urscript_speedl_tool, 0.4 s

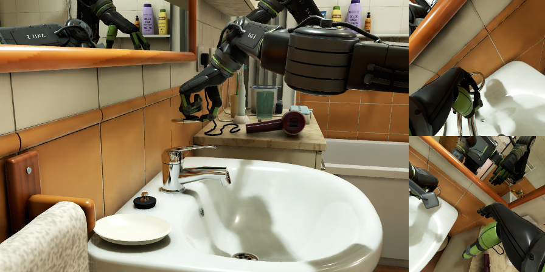R 106 13 1044, 0 100 0, -98 0 21, 96, tips 15 -12 123, 21 106 124, 4 106 125, -13 107 122, -28 104 102. L -12 156 866, 0 100 0, 96 0 -27, 0, tips 18 -37 105, 19 -54 108, 6 -44 63, -10 -42 56, -22 -41 51. Camera 282, 0 21 98, 100 -1 0

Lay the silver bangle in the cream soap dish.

speedl(in_tool([-0.001, 0.000, 0.000, 0.00, 0.00, 0.00]), a=5) # right
rq_move(0) # right
set_thumb([0.000, 0.000, 0.000]) # right
set_index([0.000, 0.000, 0.000]) # right
set_middle([0.000, 0.000, 0.000]) # right
set_ring([0.000, 0.000, 0.000]) # right
set_little([0.000, 0.000, 0.000]) # right
speedl(in_tool([-0.210, 0.019, -0.058, 0.01, 0.00, -0.05]), a=5) # left
rq_move(255) # left
set_thumb([0.000, 0.000, 0.000]) # left
set_index([0.000, 0.000, 0.000]) # left
set_middle([0.000, 0.000, 0.000]) # left
set_ring([0.000, 0.000, 0.000]) # left
set_little([0.000, 0.000, 0.000]) # left
